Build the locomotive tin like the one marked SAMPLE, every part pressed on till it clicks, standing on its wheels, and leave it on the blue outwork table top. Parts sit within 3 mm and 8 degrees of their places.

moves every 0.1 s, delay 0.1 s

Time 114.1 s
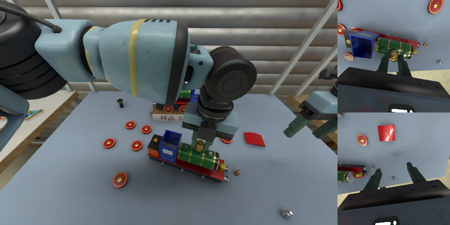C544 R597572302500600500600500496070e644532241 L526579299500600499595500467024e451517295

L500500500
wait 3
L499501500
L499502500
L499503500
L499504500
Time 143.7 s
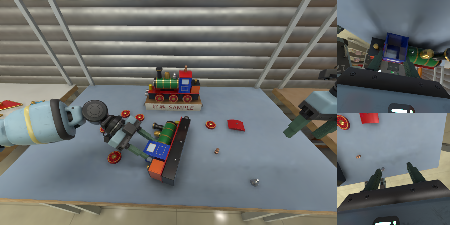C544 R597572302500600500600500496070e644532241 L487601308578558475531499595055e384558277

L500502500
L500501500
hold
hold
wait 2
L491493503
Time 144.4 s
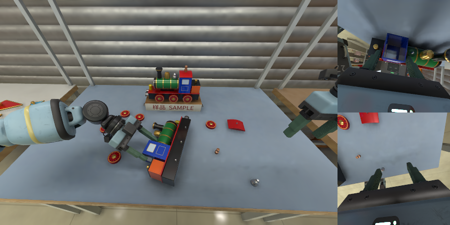C544 R597572302500600500600500496070e644532241 L488601308577558475531499595070e384558277

L481487506501501500500
L476488510508506503500e492486495
L475494513516511506500
L473497516520515508500
L470498518522518509500
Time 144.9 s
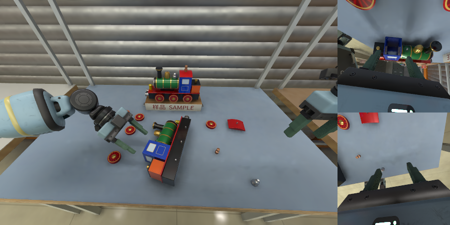C544 R597572302500600500600500496070e644532241 L477596313571566477542486590070e381553275

L469499518522520509500
L469500519521520510500
L469500519519521511500
L469500520518522511500
L469501520517523511500e503489503
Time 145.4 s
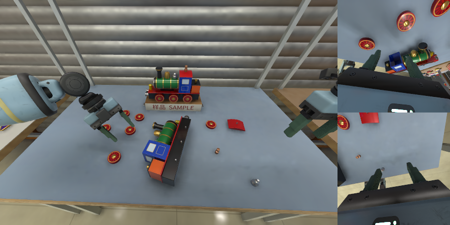C544 R597572302500600500600500496070e644532241 L461596322551584483572468561070e381548276

L469501519515524511500
L469501519514524512500
L469502519513525513500
L469502520511526513500
L469502520510525513500
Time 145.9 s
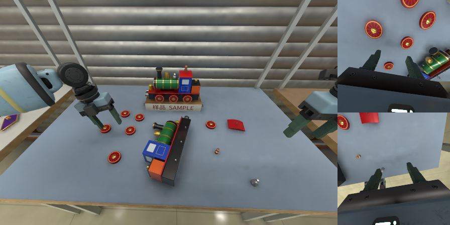C544 R597572302500600500600500496070e644532241 L442597334522597492597479508070e383544277

L471504518508524513500e504493503
L474507516507523513500
L484513511504516509500
L493517504502507504500
L498512501
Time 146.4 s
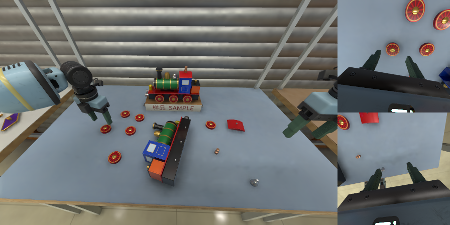C544 R597573302500600500600500496070e644532241 L430602342500600499595499470070e385543280

L500504500500500501500
L500500500
L500500500500500500500
hold
hold
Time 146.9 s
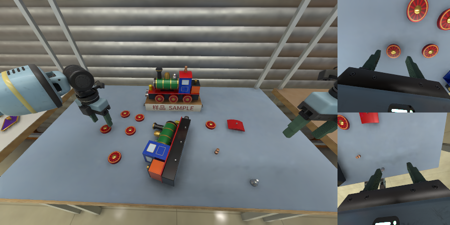C544 R597573302500600500600500496070e644532241 L429604342499600500595501469070e385545280

hold
L501499500500500500464
hold
L500500500
hold
hold
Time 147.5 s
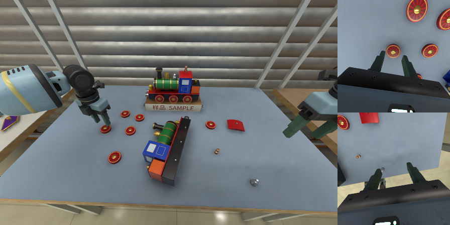C544 R597573302500600500600500496070e644532241 L429604342499600500595500469040e385545280

hold
L500505499
L499514498
L499519498
L499519498
